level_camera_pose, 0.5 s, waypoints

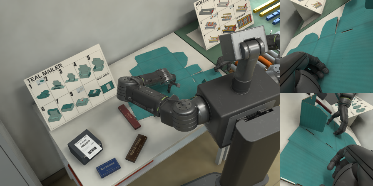R 390 1360 1291, -14 99 -3, -98 -14 -17, 18, tips 14 18 90, 14 61 91, 6 36 63, -8 34 55, -18 33 50. L 106 1377 1208, 0 100 0, -37 0 -93, 56, tips 11 -4 104, 18 -73 105, 3 -73 104, -10 -75 102, -24 -76 91. Base. Camera 1391, -4 76 65, 100 5 0
R597840573486599497402486483018t500500500i500500500m500500500r500500500l500500500 L526844552500600500463500407056t500500500i500500500m500500500r500500500l500500500 B500500500

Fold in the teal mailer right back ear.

R584837585476597493403476495018t500501500i500499500 L526847551500600500463500407055t501498501i500500501m500499500
